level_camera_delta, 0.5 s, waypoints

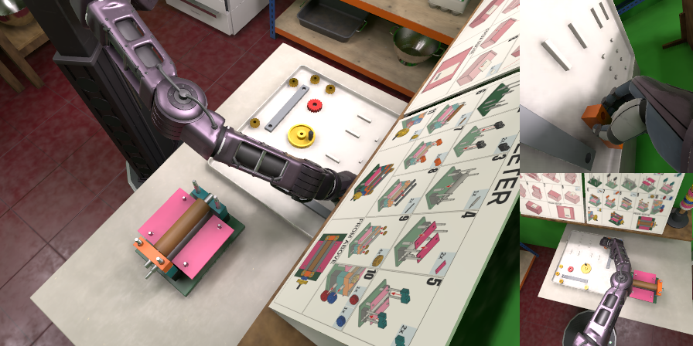R 166 774 341, 26 93 -27, 73 0 68, 17, tips 13 25 104, 20 54 106, 5 55 105, -8 34 54, -18 33 48. Base. Camera 802, -4 88 48, 100 4 0

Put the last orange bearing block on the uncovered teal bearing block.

R470439507500499500485t502516495i498490497m500492498r500500496l501500497 B500500500
